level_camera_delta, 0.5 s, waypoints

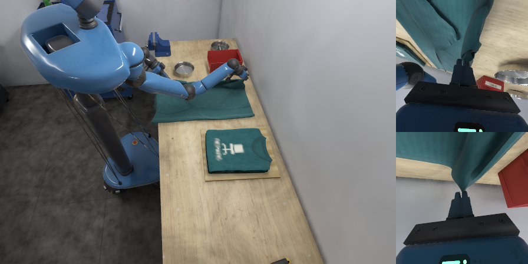R 355 1012 1191, 54 75 37, -57 0 82, 4. L -169 997 1136, 62 77 -16, -2 22 98, 4. Base. Camera 1991, 2 81 58, 100 -3 0

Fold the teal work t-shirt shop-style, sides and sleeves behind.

R505514460499516503503 L507518450488490511502 B500500500
